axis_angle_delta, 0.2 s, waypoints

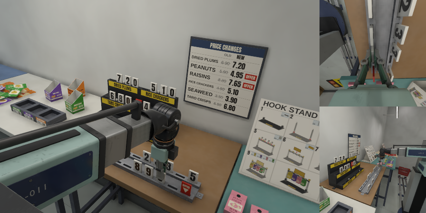R -47 -565 55, 0 0 -100, -1 -100 0, 5. Base. Camera -296 -53 612, 41 -78 -46, -87 -49 5

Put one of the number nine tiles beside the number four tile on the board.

position: 0.1 0.1 0.0; rotation: 0.11 0.31 0.94 0.5; gripper: 0.0
base: -0.1 0.0 0.0
